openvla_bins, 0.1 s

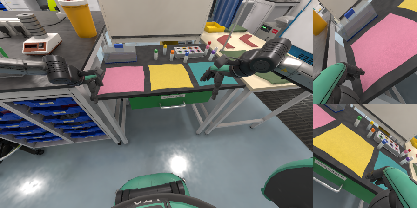R 230 -74 464, -8 63 78, -11 -78 62, 96, tips 15 -12 123, 21 106 124, 4 106 125, -13 107 122, -28 104 102. L -288 -59 518, -2 62 78, 14 78 -61, 96, tips 15 12 123, 21 -106 124, 4 -106 125, -13 -107 122, -28 -104 102. Base. Head -8 42. Camera 1249, 2 -62 -78

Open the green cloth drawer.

121 129 130 126 123 140 255 128 128 128 128 128 128 128 128 128 128 128 128 128 128 128 128 128 128 128 128 128 255 128 128 128 128 128 128 128 128 128 128 128 128 128 128 128 128 128 128 128 128
